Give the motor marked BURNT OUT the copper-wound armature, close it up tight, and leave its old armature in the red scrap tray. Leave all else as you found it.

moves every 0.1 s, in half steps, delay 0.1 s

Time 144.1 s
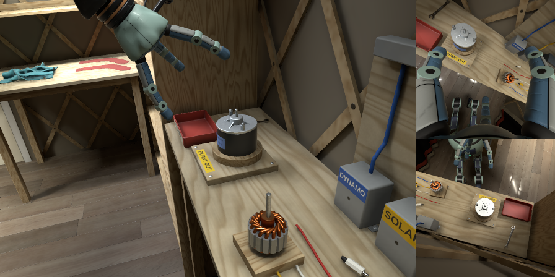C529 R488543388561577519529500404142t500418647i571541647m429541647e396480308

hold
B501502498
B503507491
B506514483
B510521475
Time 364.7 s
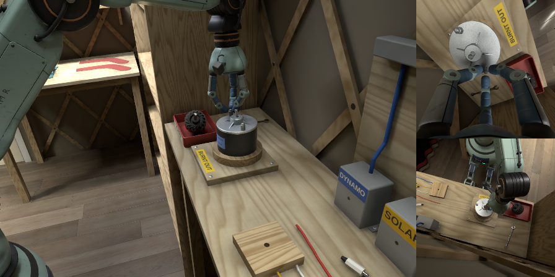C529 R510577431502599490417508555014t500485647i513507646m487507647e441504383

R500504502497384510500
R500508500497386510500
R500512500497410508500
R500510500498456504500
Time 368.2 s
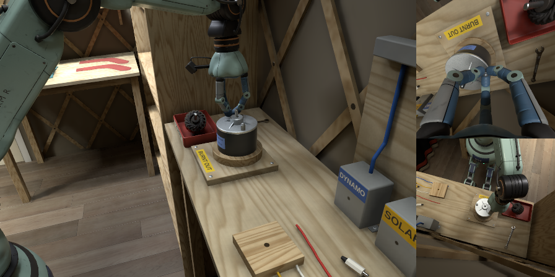C529 R510580431502599490566506575005t500490646i509505646m491505647e441504383

R500498500503612488500
R500498500503612490500
R500498500503612490500
R500498500503610490500m513490492
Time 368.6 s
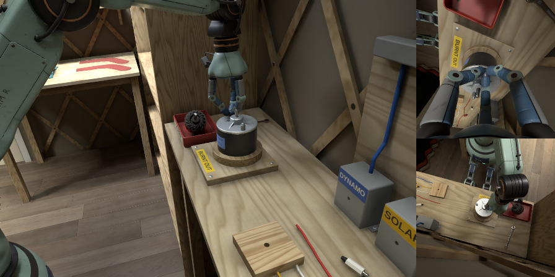C529 R510580431503599490600497491005t500490646i509505646m490505647e441504383

R500498498503612490500
R500498498501586492500
R500498500500542496500
hold
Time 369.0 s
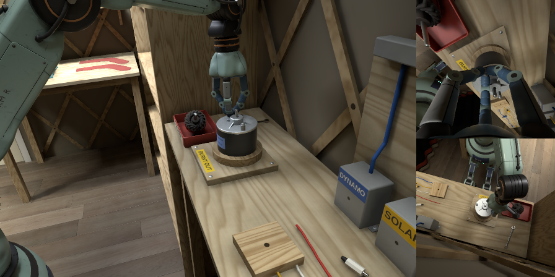C529 R510580431502599490570491430005t500490646i509505646m491505647e441505383

Rt500507497i491497496m508492494
hold
hold
hold
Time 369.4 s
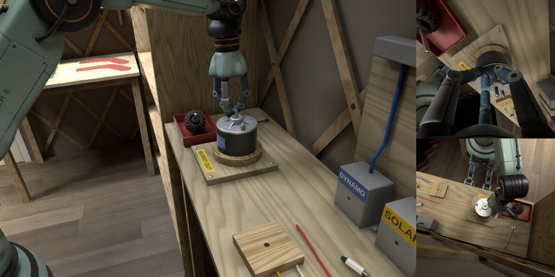C529 R510580431502599490570491429005t500489646i509505646m490505647e441505383

hold
hold
R500498500500512498500t500511494i487494492m514491490
R500498500500526498500t500513493i484492490m516489488
R500498500500530498500
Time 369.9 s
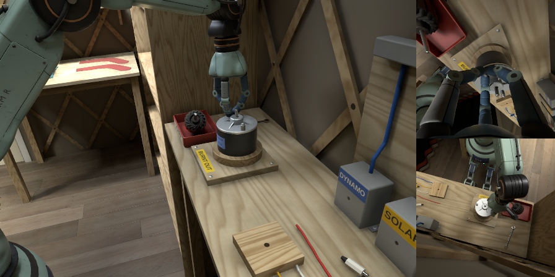C529 R510580431503599490565491425005t500490646i509505646m490505647e441505383

R500496500500530496500t500513493
R500496500500530496500m516489489
R500498500500530498500
R500498500502530498500
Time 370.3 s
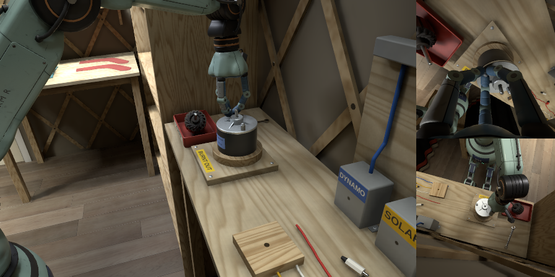C529 R510580431503599490546490412005t500490646i509505646m490505647e441505383

R500496500502528496500
R500496500500528496500
R500498500500530498500
R500498500500530498500
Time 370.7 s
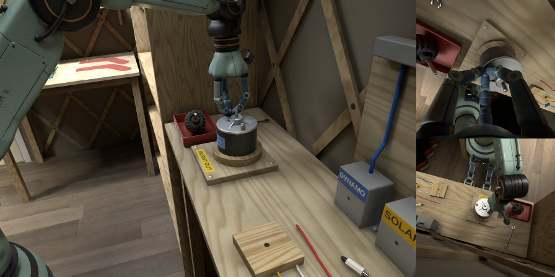C529 R510580431503599490526490404005t500490646i509504646m490505647e441505383

R500496498500528496500
R500496498500528496500
R500498500500530498500
R502498500500530498500
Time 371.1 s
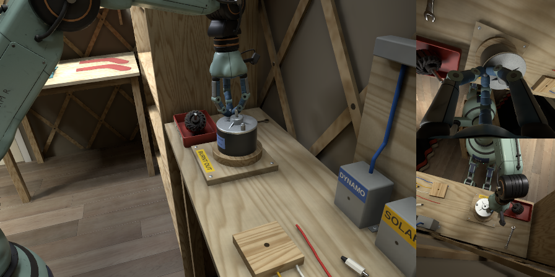C529 R510580431503599490504490401005t500490646i509504646m491505647e441505383

R502496498500530496500t500515492i481492488m517486487
R500496498500530496500t500514492i483493489m516486487
R500498498500528498500t500516491i480492487m518485485
R502498498502528498500t500518489i478491485m520484483
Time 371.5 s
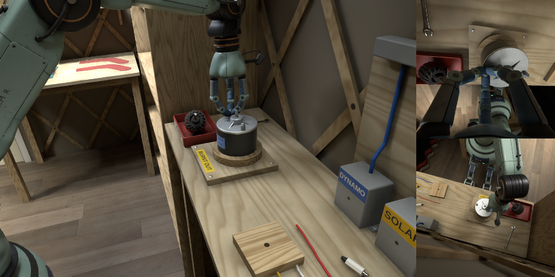C529 R510580431503599490484490402005t500490646i510504646m491505647e441505383

R502496498500528496500t500519489i477491484m521484483
R500496498500522496500m521483483
R500496498500514498500
R502496498500512500500
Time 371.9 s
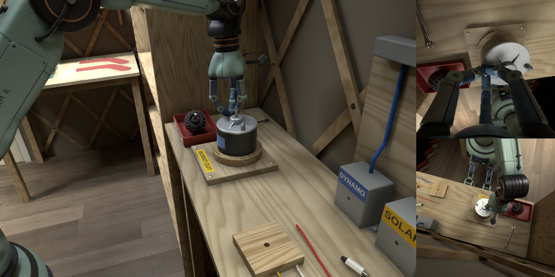C529 R510580431503599490464492407004t500490646i510503646m492506646e440504383

R502496498500510500500
R500496498500510498500
R500496498500510498500
R502496498500510500500t500518489i476492484m520482483
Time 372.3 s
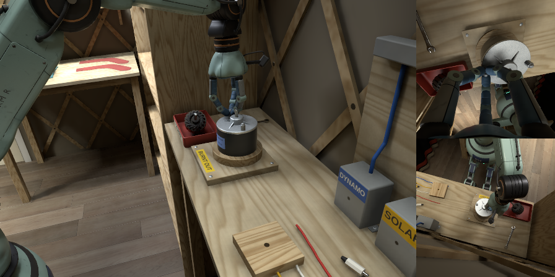C529 R510580431503599490457492410004t500490646i510503646m492506646e441504383

R502496498500510500500
R500500500500498500500
Rm519481483
hold
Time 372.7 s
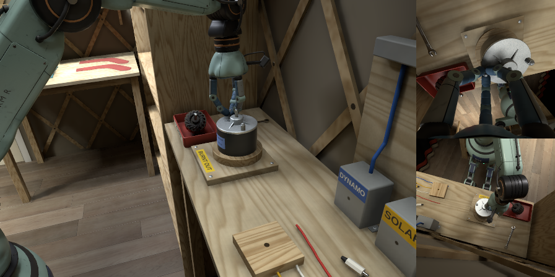C529 R510580431502599490455492411004t500490646i510503646m492506646e441505383

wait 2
Rt500514493i482493489m515485488
Rt500505498i493498497m505495497
Rt500499500i501501500m499500500
Rt500497500i503502500m497501500
Rt500497499m497501499
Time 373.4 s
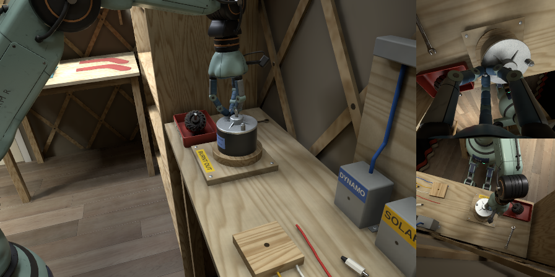C529 R510580431502599490455492411008t500488646i511504647m490507647e441505383

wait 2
Rt500499500i501501500m499501500
Rt500499501i501502500m499501501
Rt500499501
Rt500499501
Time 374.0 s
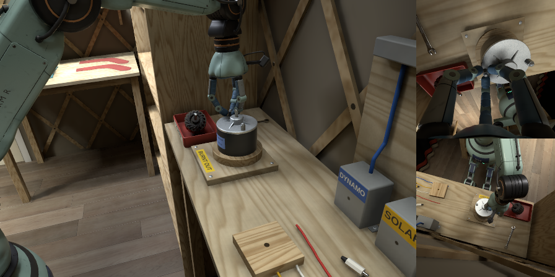C529 R510580431502599490455492411015t500485647i514507646m487508647e441505383

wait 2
R500480498504500500500t500488500i510507500m490506500
R498460498510500501500t500487500i511507500m489506500
R496452494512500501500
R491452489514500497500
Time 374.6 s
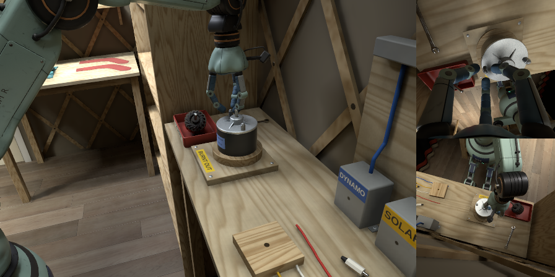C529 R510575431502600495455496411034t500474647i522512646m479513647e439502380

R479458477517498489500
R464462462517496479500
R449470447520496469500
R440478438523496461500
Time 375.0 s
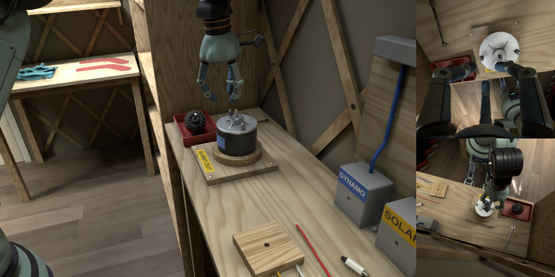C529 R504566425514599507458512410040t500472647i525514646m476514647e423488366

R434482434523494459500
R434484432521494459500
R440486438519496461500
R449488449516498467500
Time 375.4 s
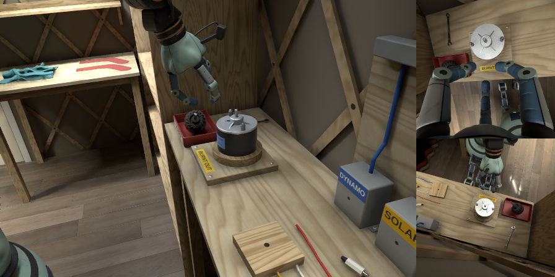C529 R493562413539589523468536412040t500472647i525514646m476514647e401481349

R462492462512498475500
R476494472507498484500
R489498487505498492500
hold
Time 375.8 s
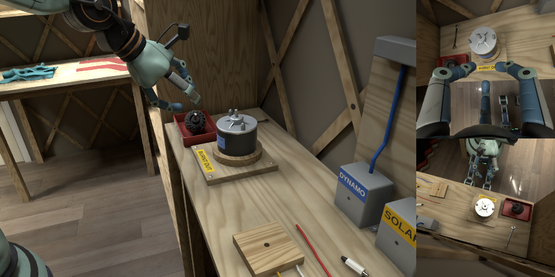C529 R484559404556577532479550416040t500472647i525514646m476514647e382481337

R500500500
hold
hold
hold
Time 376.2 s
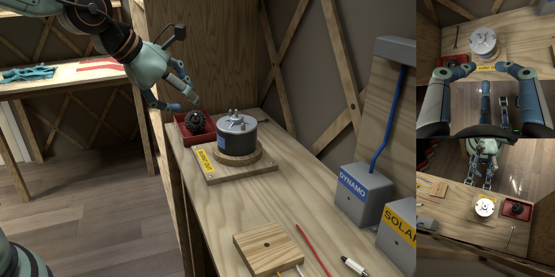C529 R484559404556576533479551416040t500472647i525514646m476514647e382481337

hold
hold
hold
hold
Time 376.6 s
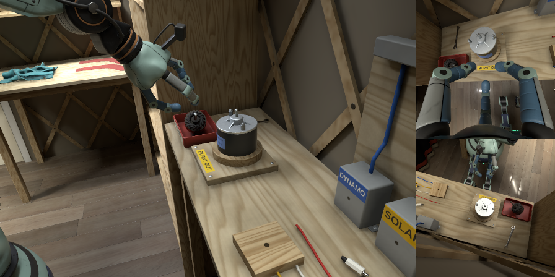C529 R484559404556576533479551416040t500472647i525514646m476514647e382481337

hold
hold
hold
hold
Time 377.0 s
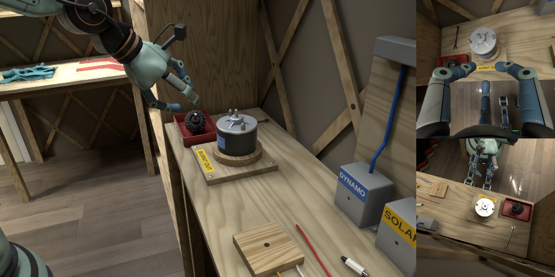C529 R484559404556576533479551416040t500472647i525514646m476514647e382481337

done
